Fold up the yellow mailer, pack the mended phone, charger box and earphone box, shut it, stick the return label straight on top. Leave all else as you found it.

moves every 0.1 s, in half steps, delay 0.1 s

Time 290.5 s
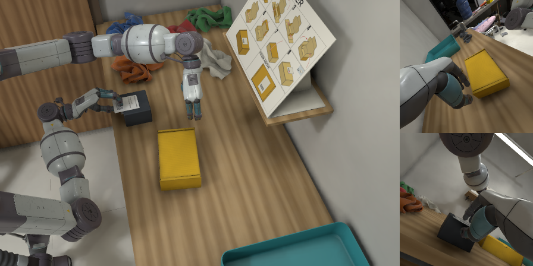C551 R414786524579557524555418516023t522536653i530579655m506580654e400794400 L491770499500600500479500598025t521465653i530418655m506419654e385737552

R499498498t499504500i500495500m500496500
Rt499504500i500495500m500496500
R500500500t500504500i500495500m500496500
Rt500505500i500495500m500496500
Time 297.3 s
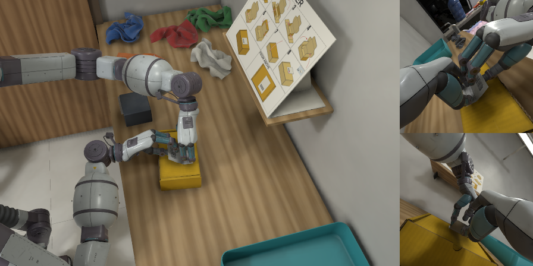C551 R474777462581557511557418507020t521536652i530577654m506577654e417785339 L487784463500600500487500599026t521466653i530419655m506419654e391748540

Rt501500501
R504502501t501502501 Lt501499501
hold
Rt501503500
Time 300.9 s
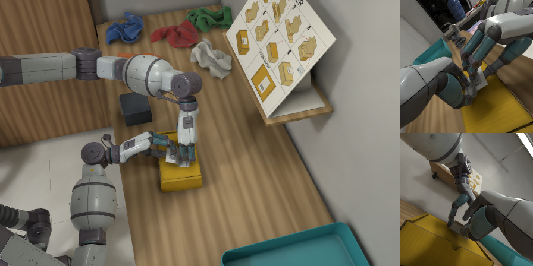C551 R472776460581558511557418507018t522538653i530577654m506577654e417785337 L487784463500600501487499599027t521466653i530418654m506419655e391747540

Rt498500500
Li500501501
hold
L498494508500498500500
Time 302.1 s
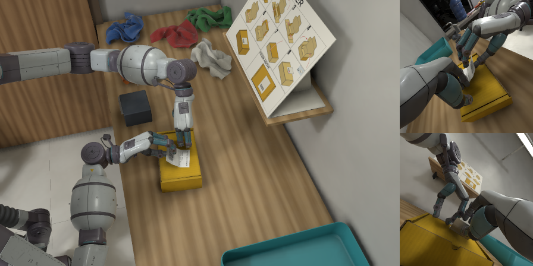C551 R472776460581558511557418507018t521538654i530577654m506577654e417785336 L483783479500600500484500599026t521466653i530419654m506419655e383747548

hold
hold
hold
Rt500501500
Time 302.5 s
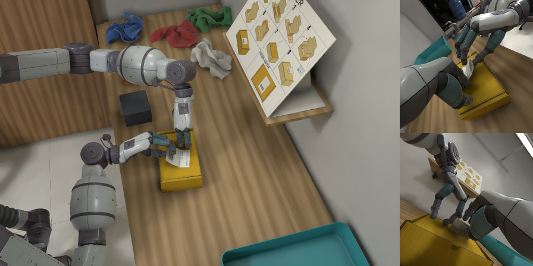C551 R471776459581557511557418507018t521538654i530577654m506577654e417785336 L483784479500600500484500599026t521465653i530419654m506419655e383747548

R499504502500504500500t500505500i500497500m500496500
R498508501498506499500t500506500i500496500m500495500
R497510503498508499500t500506500i500495500m500495500 L500512500
R498510501500510500500t500506500i500495500m500495500
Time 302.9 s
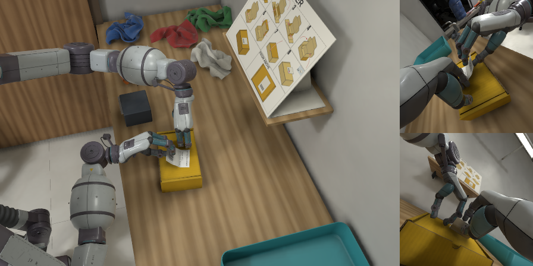C551 R471777460581557509557418506012t522542654i530575655m506574654e416786338 L483784479500600501484499599026t521465653i530419654m506419655e383747548

R497510503500510500500t500505500i500495500m500495500
R497508503500508500500t500505500i500495500m500495500
R499506502t500505500i500495500m500495500
Rt500503499i500498500m500499500
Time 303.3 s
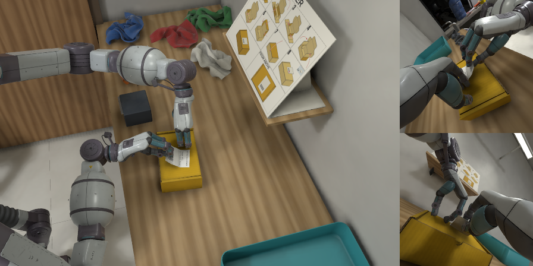C551 R470779460582557504557418503000t522548654i530569655m506568655e414789342 L483784479500600501484500599026t521465653i530419654m506419655e383747548

Rt501510496i500495497m500498498
R502502501t501516494i500491496m500496497
Rt502518493i500489495m501495497 Lm500499499
R502496501
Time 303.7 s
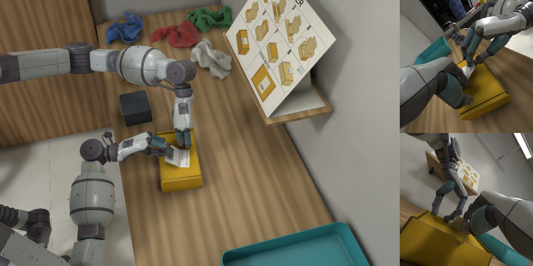C551 R470779460582557503557418502000t522550653i530568654m505567654e414789342 L483784479500600501484500599026t521465653i530419654m506419655e383747548

R504492501t501516494m501494498
R506488502 Lm500500501
R506490500m500494497
hold
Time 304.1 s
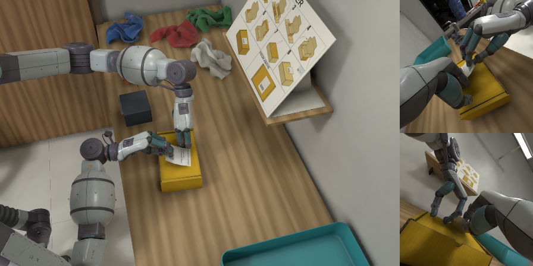C551 R471777460582557503557418502000t522551653i530567654m506567654e414789343 L483784479500600501484499599026t521465653i530419654m506418654e383747548

Lm500501500
hold
hold
R506492502
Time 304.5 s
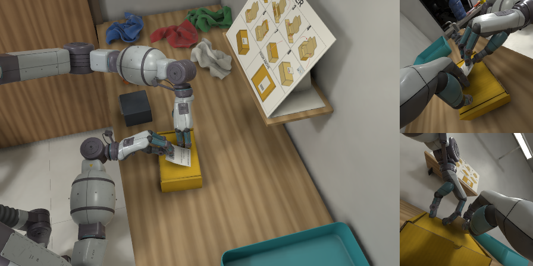C551 R471777460582557503557418502000t522551653i530567654m506566654e415788343 L483784479500600501484499599026t521465653i530419654m506419654e383747548

R512482503500498500500
R513476504 Lt500500499
R512476501500496500500e517486499 L500510500
R513480504500492500500e518482488 L502494501e501492504
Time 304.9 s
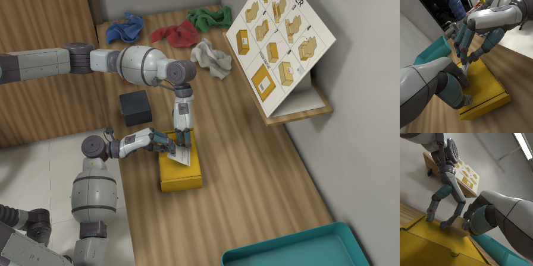C551 R473773460582557504557418503000t522551653i530567654m506566654e416788343 L483784479500600501484499599026t521466653i530419654m506419654e383747548

R517482505500488500500e518480480 L507474506
R518482503500486500500 L519448522498496499500t501497500i500502500m500501500
R516482502500486500500 L524438534500492500500t501494499i500504499m500502499
L520454526500494500500t500502501i500499500m500499500
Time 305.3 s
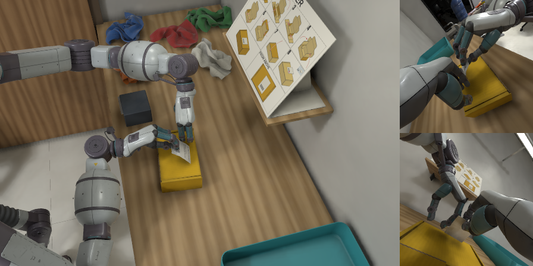C551 R476769461581557511557418508000t522551653i530567654m506566654e420784340 L486777482500600500483500598023t522464652i530420654m506419654e384744549

L507484510t500503501m500499500
R500502500
hold
hold
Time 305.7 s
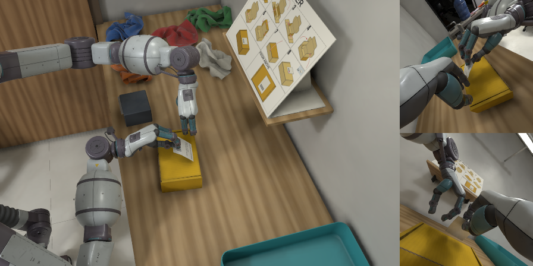C551 R477768461581557512557418509000t522551653i530567654m506566654e421782338 L487774484500600500481500598026t522465653i530419654m506419654e385742550

hold
R498500499 L501500498
L501500496
R498500499
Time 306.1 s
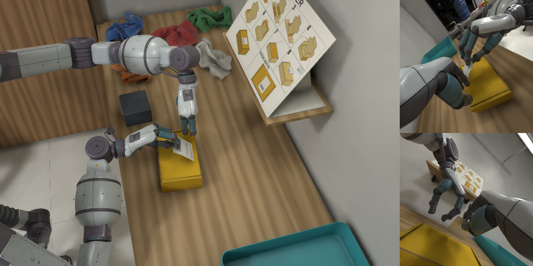C551 R477768461581557513556418509000t522551653i530567654m506566654e421782338 L487773484500600500481500598026t522465653i530419654m506419654e385742550

hold
hold
hold
R502512499500496500500 L501502482
R504524495500494500500 L503502461500502500500
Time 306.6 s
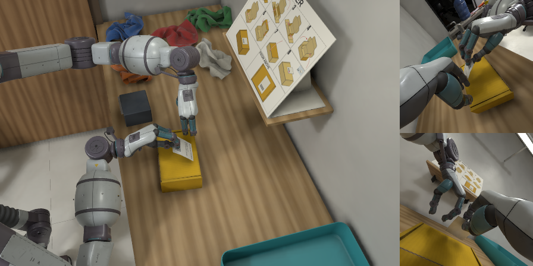C551 R477768461581557513556418509000t522551653i530567654m506566654e420782338 L488773484500600500481500598026t522465653i530419654m506419654e385742550

R500528492500494500500 L506504450
R491526493e492500483 L505502452500502500500
R484524498e493502490 L505502454500504500500
R482524499 L505502454
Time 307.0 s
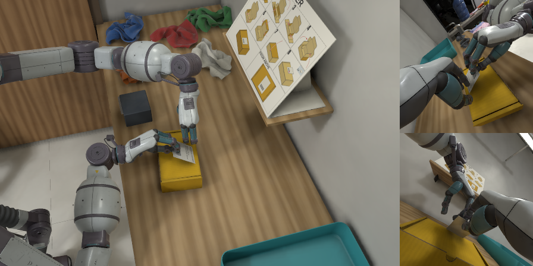C551 R476774460581557515556418511000t522551653i530567654m506566654e419782334 L488774473500600500483500598026t522465653i530419654m506419654e389743546

R482524497 L505504454500502500500
R486524498 L505508454
R490516497 L499532460e506512485
L493556467e497522489
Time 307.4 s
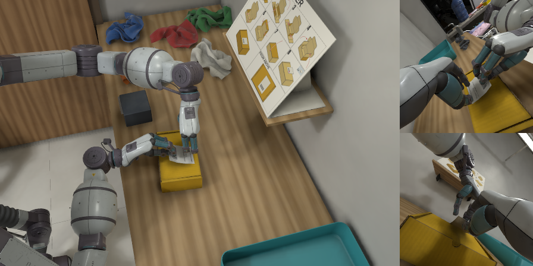C551 R472778460581557515556418511000t522551653i530567654m506566654e416784333 L489775464500600500484500599026t522465653i530419654m506419654e393744541

L492558483
L497540495
L500520500
Lt498501500
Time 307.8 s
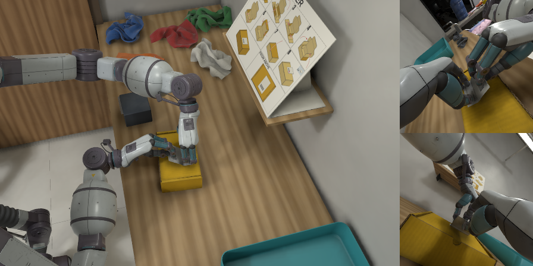C551 R472779460581557515556418511000t522551653i530567654m506566654e416785332 L488784461500600500484500599025t523465653i530419654m506419654e392748539

R500500500
hold
Rt501511496i499492497m500495498 Lt498501501
R502496501t500504499i500497499m500498499 L501514502t499499500i500501500
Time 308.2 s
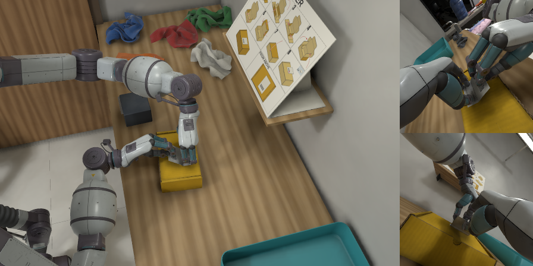C551 R472779460581557515556418511000t522551653i530567654m506567654e416785332 L488784461500600501484499599026t522465653i530419654m506419654e392748539

R504494501t500499500i500501500m500501500 L501516502t499495499i500503499m500501500
R504494501 Lt499494498i500504499m500502499
R504494501i500501500m500501500 L500518500t499495499m500502500
R506494502t500500499i500502500m500502500 L500520500i500501500
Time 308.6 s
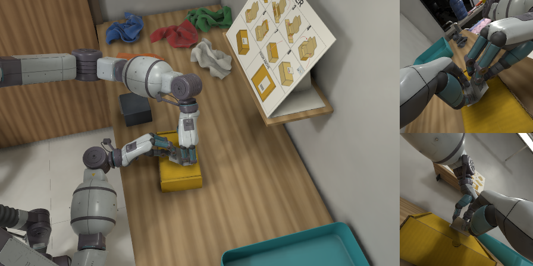C551 R473778460581557515556418511000t522548653i530568654m506567654e416784333 L488784461500600501484499599022t523464652i530422653m506420653e392748539

R504494501t500498499i500504500m500504500 L501520498
R500496500t500493499i500507500m500507500
R496496499t500491499i500508500m500508500
R494496498t500492500i500505501 Lt499497500i500499500m500499500
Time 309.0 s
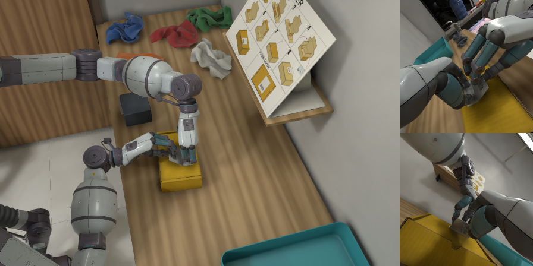C551 R473777460581557515556418511012t522541653i530573654m506573654e416784333 L488784461500600501484499599021t523464652i530422653m506421654e392748539

R492494498 Lt499498500
R490494497t499500499
R490494497t499503499 Lt499499500i500499501
R490494497t499505499e505496497 Lt498498500
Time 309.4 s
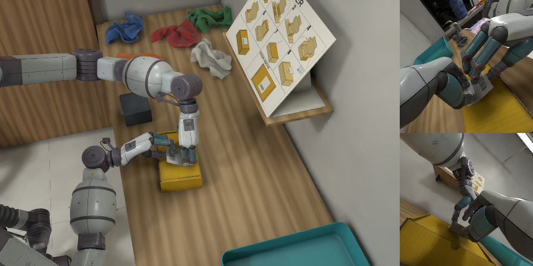C551 R472776460581557515556418511023t522533653i530577655m506577654e416784333 L488784461500600501484499599020t524462652i530422653m506421653e392748539

Rt499505499 Lm500499501
Rt499505499 Lt498502501
Rt499505499 Lt498504501
R499500502t500505499
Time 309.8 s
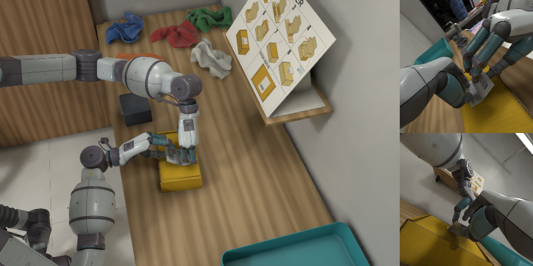C551 R471776459581557515556418511020t521536653i530577655m506577654e417784332 L488784460500600500484500599016t523459652i530423654m506420654e392748539

R496500501 Lt498505501i500497500m500499500
R492498500 Li500496501
R488496499t501504500
R486494498 Lt498506502m500499501
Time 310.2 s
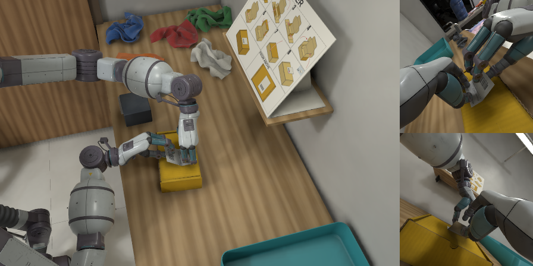C551 R470776459581557515556418511020t521537653i530577655m506577654e416784333 L488784460500600500484500599017t523459651i530423653m506420654e392748539

R484492500t501506499
R484492500
Rt500507498
hold
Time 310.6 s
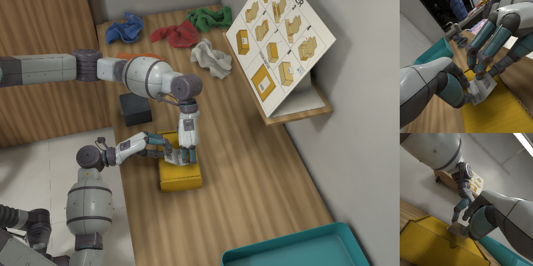C551 R468775459581557515556418511019t522538654i530577655m506577654e415785333 L488784460500600500484500599019t523460652i530421654m506420654e392748539

R498500499
hold
hold
R499502502500498500500i500497500m500499501
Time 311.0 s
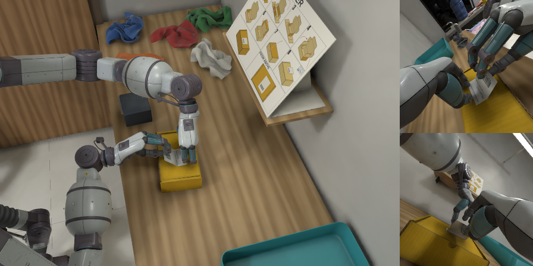C551 R467774459581557515556418511016t521541653i530577655m506577654e415785332 L488784460500600500484500599021t523462653i530421654m506420654e392748539

R498504501t500504501i500494500m500496501
R498508499499498502500t500502501
R500508500499498502500t500502501i500494500m500494500
R500508500500498500500t500505500i500494500m500494500
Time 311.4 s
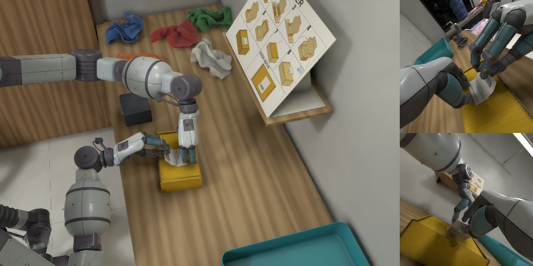C551 R466775459580557517556418512008t521544653i530571655m506574655e415785332 L488784460500600500484500599021t523461653i530421654m506420654e392748539

R499506502500498500500t500505500i500494500m500494500
R500506500500498500500t500506499m500494499
Rt500503499i499497499m500499499
R504504501t501506497i499495497m500499498
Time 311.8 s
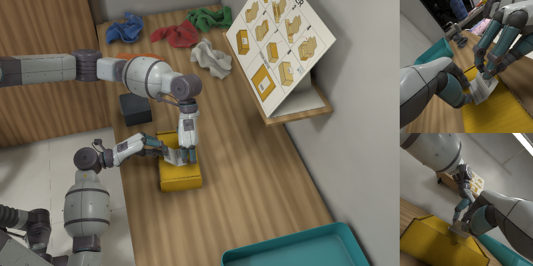C551 R465776459580557518556418513000t521548654i530567656m506567655e414785331 L488784460500600500484500599021t523461653i530421654m506420654e392748539

Rt502511496i499492496m500498498
Rm500497498
Rm500497499
R504502501
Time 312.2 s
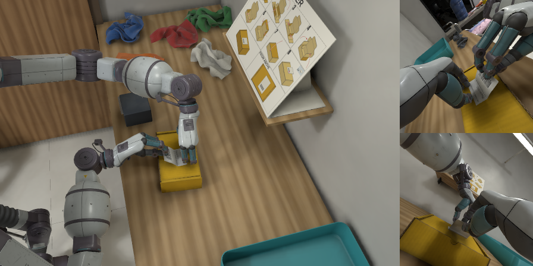C551 R466776459580557518556418513000t521549653i530566654m506567654e414785331 L488784460500600500484500599021t523461653i530421654m506420654e392748539

hold
R504502501
hold
Rt501509497
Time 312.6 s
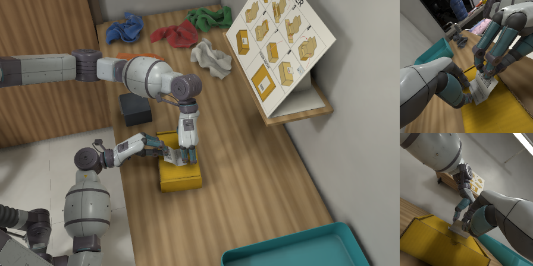C551 R466776459580557518556418513000t521549653i529566654m506567654e414785331 L488784460500600500484500599021t523461653i530421654m506420654e392748539

hold
R502498501
R502488501e510494501
R502480501
R500476500
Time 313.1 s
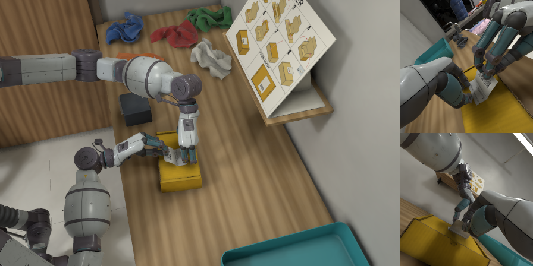C551 R466775459580557518556418513000t521549653i529566654m506567654e415785331 L488784460500600500484500599021t522462653i530422654m506420654e392748539

R498474501 L501522504
R495474503 Lt499503500i500496501
R495480503 L500512506i500495501
L502494509i500497501
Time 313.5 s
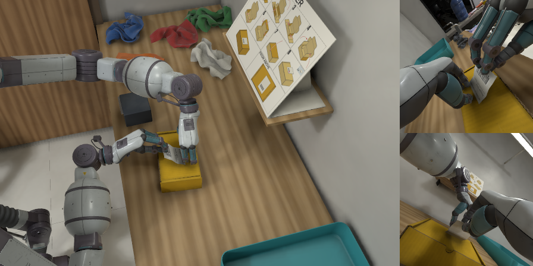C551 R466770459580557518556418513000t521549653i529565654m506566654e417784332 L488784460500600500484501599022t522462653i530421654m506419654e392748539

L503476513t499504501i500499500
R502500501 L502458515i500501500
R510496501500502500500 L500456529t500500501
R526492503500504500500e513492512 L499466554t500499500
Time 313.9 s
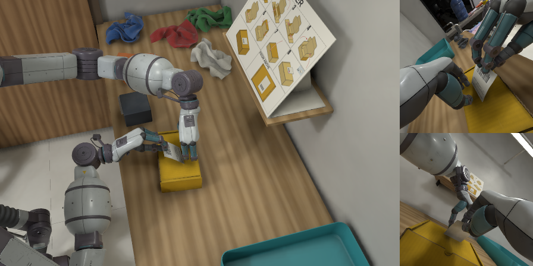C551 R466769459580557518556418513000t521549653i529565654m506567654e417784332 L489780463500600500484500599027t521466653i530418655m506419655e392746540

R540490507500508500500e517490519 L500478575
R545488510500508500500e518492526 L502482584
R535492510500506500500e513496520 L500486566
R516498502 L499494533
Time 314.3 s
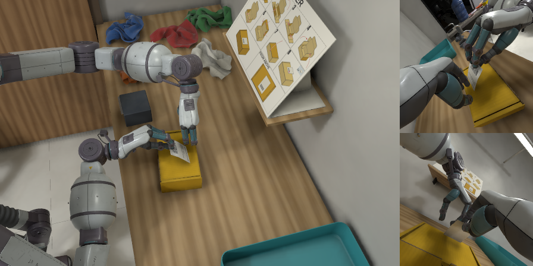C551 R473767460581557514556418510000t521549653i529565654m506567654e420782336 L489774476500600500484500599026t521465653i530419655m506419655e389742546

R502498499
hold
hold
hold
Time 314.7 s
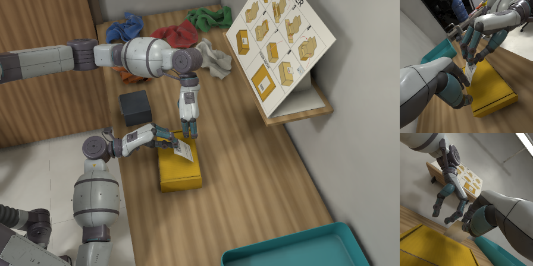C551 R475766461581557513556418509000t521549653i529565654m506567654e421782337 L489773480500600500484500599026t521465653i530419655m506419655e388742547

hold
R498500501
L500502500
R498502499
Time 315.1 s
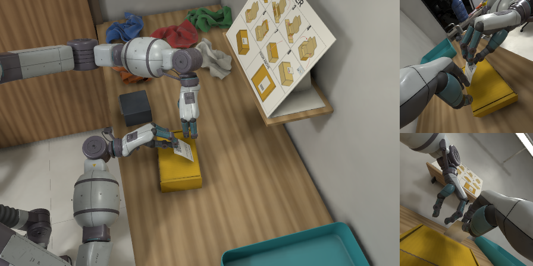C551 R475766461581557513556418509000t521549653i529565654m506567654e421782337 L489773480500600500484500599026t521465653i530419655m506419655e388742547

hold
hold
R510510503500506500500 L503500497
R517522505500512500500 L507500491
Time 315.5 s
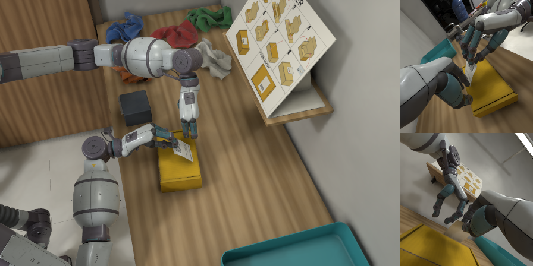C551 R475766461581557513556418509000t521549653i529565654m506567654e420782337 L489773480500600500484500599026t521465653i530419655m506419655e388742547

R507528504 L507500490
R492526500500504500500 L507500490
R482524497e488506497 L507500490
R480524497e489506495 L506500487
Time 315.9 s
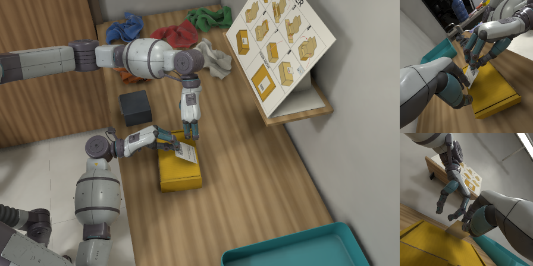C551 R476771461582557509557418506000t521549653i529565654m506567654e418785340 L490773479500600500484500599026t521465653i530419655m506419655e390742546

R483528495e489508495 L500504479499500502500
R486532498e487510494 L494512471499502504500
R490528497 L491512466499502504500
R492524498 L491510466499500504500
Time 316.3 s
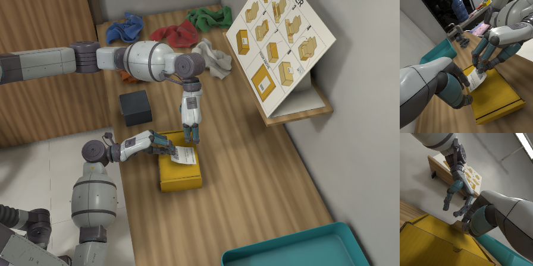C551 R472777461582557509557418506000t521549653i529565654m506567654e416787339 L490774474499600500485500599026t521465653i530419655m506419655e391742544

R492524498 L489512466498500506500e507504491
R494522500 L490510468498500506500
R496514501 L495506480
hold
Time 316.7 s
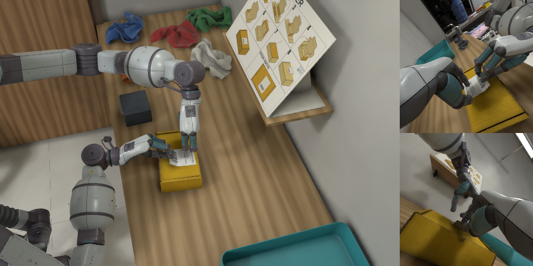C551 R471782460582557509557418506000t521549653i529565654m506567654e414788338 L488776467495600499485500599026t521465653i530419655m506419655e393743542

hold
hold
R500500500
Rt501510497i500494498
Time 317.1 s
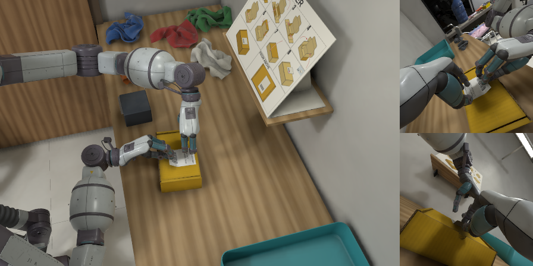C551 R470782460582557509557418506000t520549653i529565654m506567654e413788338 L488777466495600499485500599026t521465653i530419655m506419655e393744541

R501500498 L500498500
hold
hold
R501500498
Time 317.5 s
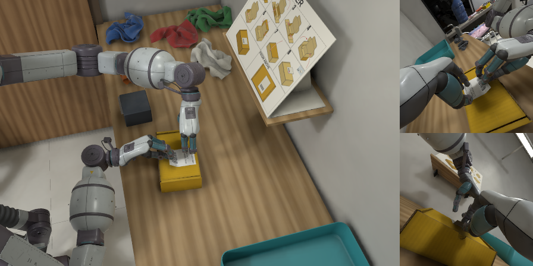C551 R470782460582557509557418506000t521549653i530565654m506567654e413788338 L488776466495600499485501599026t521465653i530419655m506419655e393744541

hold
L499504496
L488518478
L478534461
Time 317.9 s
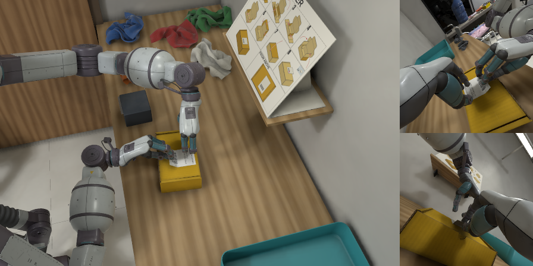C551 R471782460582557509557418506000t521549653i530565654m506567654e413788338 L488777466495600499485501599026t521465653i530419655m506419655e393744541

L478536467
L488530484
L495522496
R502500501 L498516499
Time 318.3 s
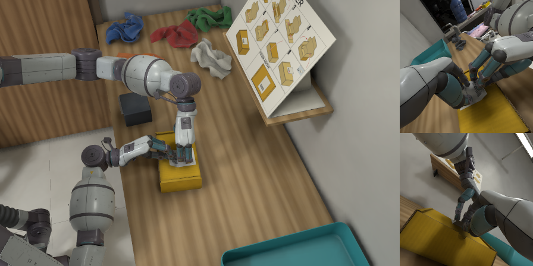C551 R470782460582557509557418506000t521549653i530565654m506567654e413788338 L484783460495600499485500599026t521465653i530419655m506419655e391748540

L500514500
R502500501 L500518500
Lm500499501
L499518502
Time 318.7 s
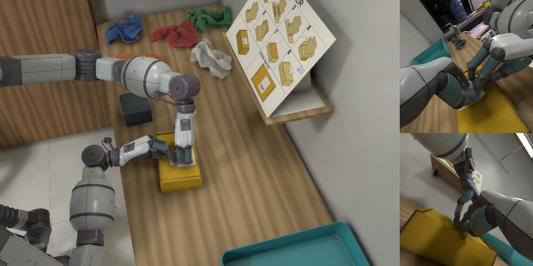C551 R471782460582557509557418506000t521549653i530565654m506567654e413788338 L484784460495600499485501599026t521466653i530419655m506420654e391749540

Lm500498501
Lt500499500
Rt501508497i500496498m500498499
R504498501t500503499i500499499m500499499 L500518500
R506494500499500498500t500499500i500501500m500501500 L500520500
R506492500 Lm499498502
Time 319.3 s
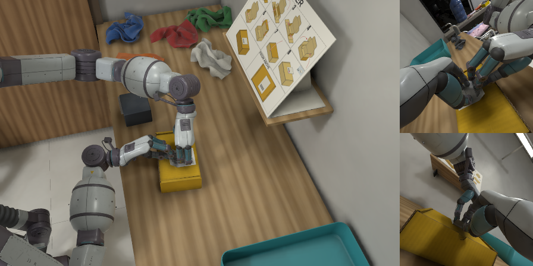C551 R471782460582557509557418506000t521549653i530566654m506567654e413788338 L484784460495600499485500599026t521465653i530419655m506419654e391749540

R506494500501500496500t500499500i500501500m500501500
R506494502i500501500m500502500
R506494502501500498500t500498499i500503500m500504500e508494502 Lm500497502
R504492501t500495499i500507500m500506500
